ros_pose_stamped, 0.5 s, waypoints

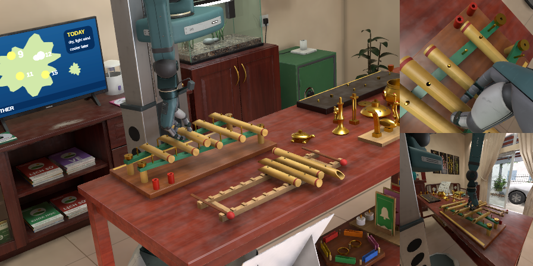R 249 -222 893, 16 58 -80, -21 -77 -60, 9, tips 16 30 124, 16 63 125, 6 45 63. Base. Camera 1426 -1499 1551, -61 70 -36, 77 63 -10
pose: {position: {x: 0.2494, y: -0.2223, z: 0.8930}, orientation: {x: -0.940, y: 0.124, z: -0.042, w: 0.314}}
gripper: {position: 0.0086}
thumb: {thumb_x: 0.0164, thumb_y: 0.0300, thumb_z: 0.1243}
index: {index_x: 0.0162, index_y: 0.0627, index_z: 0.1254}
middle: {middle_x: 0.0063, middle_y: 0.0446, middle_z: 0.0630}
base: {forward: 0.0000, left: 0.0000, turn_left: 0.000}

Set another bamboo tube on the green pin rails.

pose: {position: {x: 0.2489, y: -0.2258, z: 0.9027}, orientation: {x: -0.940, y: 0.124, z: -0.042, w: 0.314}}
gripper: {position: 0.0146}
thumb: {thumb_x: 0.0163, thumb_y: 0.0251, thumb_z: 0.1245}
index: {index_x: 0.0160, index_y: 0.0675, index_z: 0.1257}
middle: {middle_x: 0.0063, middle_y: 0.0446, middle_z: 0.0629}
base: {forward: 0.0000, left: 0.0000, turn_left: -0.001}
